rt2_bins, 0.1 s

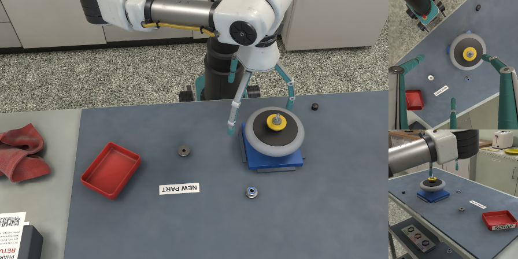R 567 -36 193, -1 0 -100, 93 37 -1, 164, tips 0 -89 199, 76 44 200, -76 44 200. Camera 1156 -205 928, -58 4 -81, 9 100 -2

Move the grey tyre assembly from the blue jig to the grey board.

0 128 142 120 128 128 128 0 128 128 128 128 128 128 128 128 128
